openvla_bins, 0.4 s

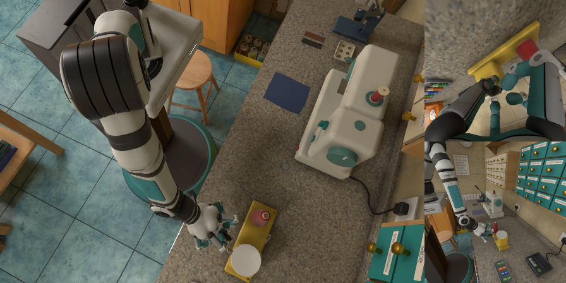R 36 279 868, 60 52 61, 67 8 -74, 20, tips 0 0 147, 26 -9 108, 16 21 108, -16 22 108, -25 -8 108. Camera 1013, 0 -33 -94

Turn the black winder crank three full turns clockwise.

112 152 99 128 128 128 37 128 128 128 128 128 128 128 128 128 128 128 128 128 128 128
